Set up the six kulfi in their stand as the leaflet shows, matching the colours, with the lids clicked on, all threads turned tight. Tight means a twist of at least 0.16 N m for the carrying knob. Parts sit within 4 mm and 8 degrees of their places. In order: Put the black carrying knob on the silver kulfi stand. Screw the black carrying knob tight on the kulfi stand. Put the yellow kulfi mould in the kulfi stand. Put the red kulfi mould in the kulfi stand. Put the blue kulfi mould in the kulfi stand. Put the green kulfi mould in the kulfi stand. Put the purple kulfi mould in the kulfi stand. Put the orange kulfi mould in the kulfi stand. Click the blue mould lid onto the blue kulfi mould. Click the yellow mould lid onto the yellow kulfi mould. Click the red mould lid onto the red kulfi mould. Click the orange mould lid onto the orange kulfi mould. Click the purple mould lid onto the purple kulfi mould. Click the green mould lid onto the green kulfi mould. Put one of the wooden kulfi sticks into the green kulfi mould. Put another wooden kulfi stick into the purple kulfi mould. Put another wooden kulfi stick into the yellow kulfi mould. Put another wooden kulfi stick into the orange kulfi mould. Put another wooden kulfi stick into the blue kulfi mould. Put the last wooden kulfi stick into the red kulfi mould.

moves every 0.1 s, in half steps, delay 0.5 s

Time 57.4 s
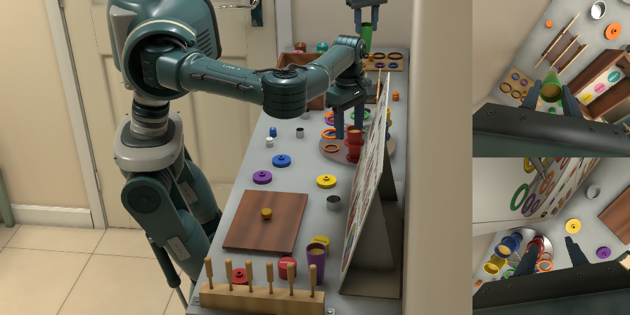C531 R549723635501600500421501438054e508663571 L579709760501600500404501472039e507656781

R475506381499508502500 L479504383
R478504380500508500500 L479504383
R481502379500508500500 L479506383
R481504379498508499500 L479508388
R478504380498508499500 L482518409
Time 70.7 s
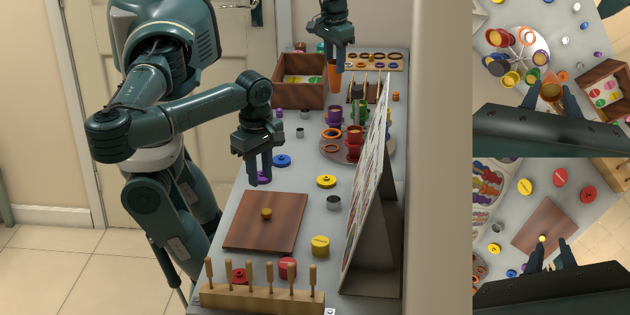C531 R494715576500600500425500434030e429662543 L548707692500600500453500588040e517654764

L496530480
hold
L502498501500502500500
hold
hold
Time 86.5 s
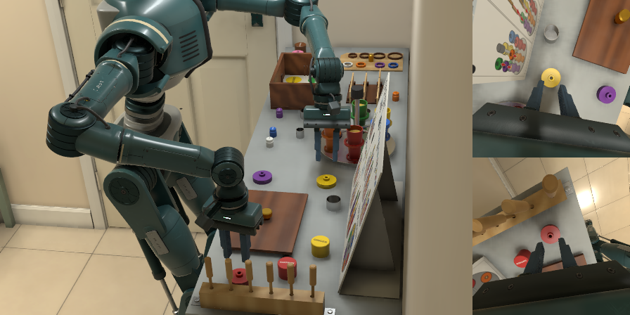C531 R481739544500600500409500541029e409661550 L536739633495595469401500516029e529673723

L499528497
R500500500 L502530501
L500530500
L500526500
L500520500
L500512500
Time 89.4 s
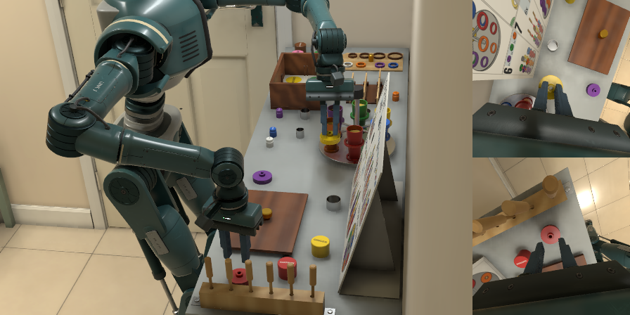C531 R481739544500600500409500541029e409661550 L540717634496595469401501514014e530663725

L579492594500490500500
L573526589502492501500
L557568570500494500500
L539594548501494498500
L519594525
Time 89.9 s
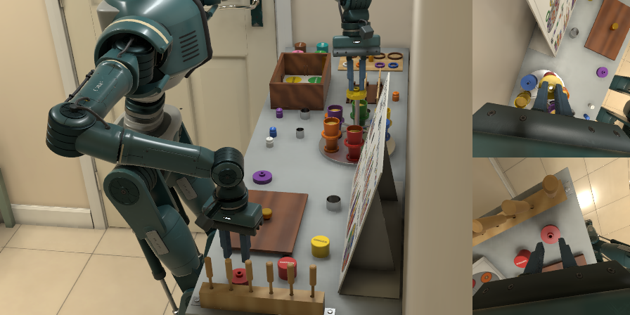C531 R481739544500600500409500541029e409661550 L559702657498595469400500506014e531657743

L508572511500496500500
L504540502
L500514500
hold
hold
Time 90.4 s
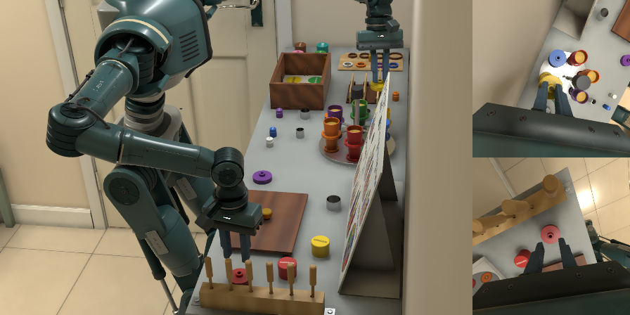C531 R481739544500600500409500541029e409661550 L576712677500595469400500499014e529663753

R503512499 L500504491
R504526497 L500512482
R501536498 L500518482e503502484
R500538500 L501518489e503498488
R500534500 L500516496e499506497
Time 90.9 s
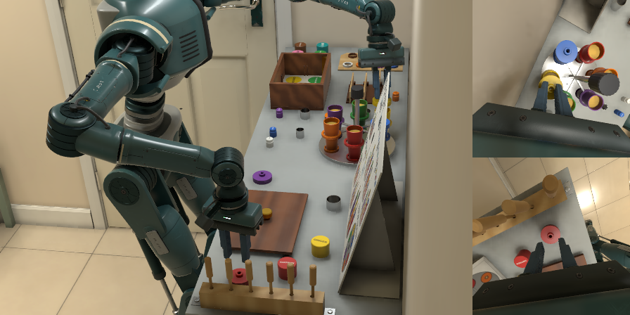C531 R481739544500600500409500541029e409661550 L577722678501595469400500498014e529667754

R500528500 L500520500e498512499
R500520500 L500524500
R500512500 L500526500
L499528502
hold
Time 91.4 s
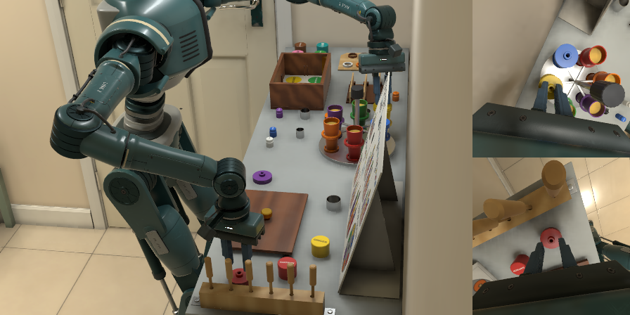C531 R482745544500600500409500541029e412662549 L577725675501595469400500498014e530668751

R503500499500500500471 L498526504504500502500
hold
hold
R502502501
hold
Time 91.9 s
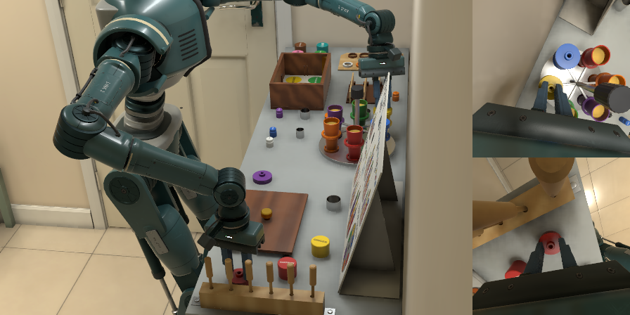C531 R482750544500600500409500541029e414662549 L577727675502595468400501498014e530669751

hold
L500514504
L500504504504500502515
L499502502
hold
hold
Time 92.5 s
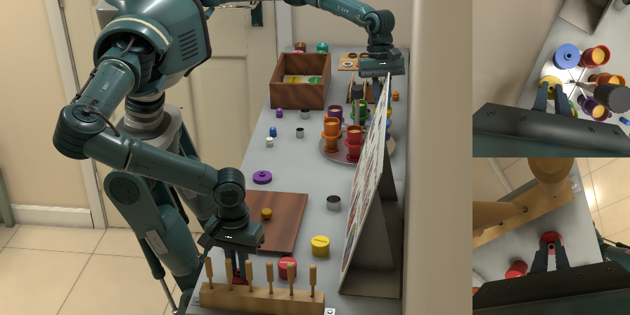C531 R482750544501600500409501541014e414662549 L577727675502595468400501498014e530669751

hold
L500500500
hold
hold
R503466499e487502505 L494478508502500501500
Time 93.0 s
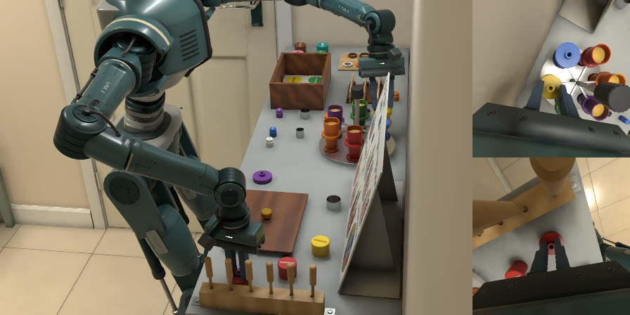C531 R482750544500600500409500541014e414662549 L577727675501595469400501498029e530669751

R503428499e474500507 L484460523504498500500
R500398500e469496505 L461460552511496501500
R503388504e478496505 L439478580517496502500
R513400520e496498500 L428494594523494502500
R527420540501502503500e518500495 L426504598526492501500
R546448566501506503500 L426516598527494504500
R559472589500508500500 L431528593525494503500e465492559
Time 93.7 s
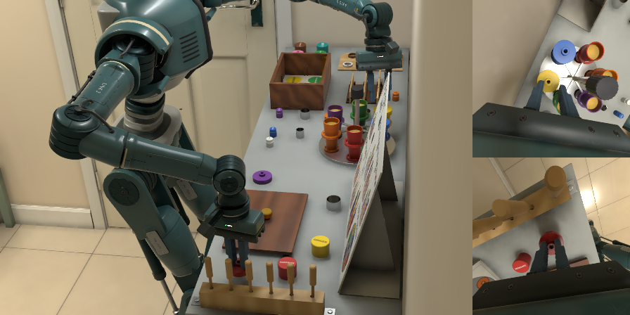C531 R482740544500600500409500541014e411662549 L575722679501596472400501497029e529667753

R567492601500508500500 L445550571519496502500e475500543
R566500603502508501500 L464566547512496503500e482518527
R568504604502510501500 L482572524e494528508
R568506604501510498500e603498503 L494562508502500501500
R566506603501510498500e607496512 L500536500
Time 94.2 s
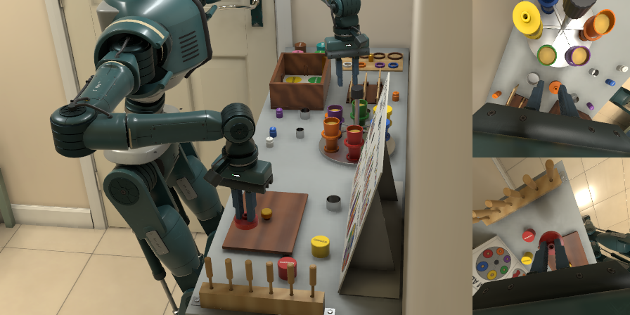C531 R489719554500600500410500544014e412662549 L556722703501600493400501491029e522662773

R565506600500512500500e609496522 L498512499
R565506600502512501500e611500532 L500502500
R567506601500512500500
R567506601501512498500
R567506601501510498500
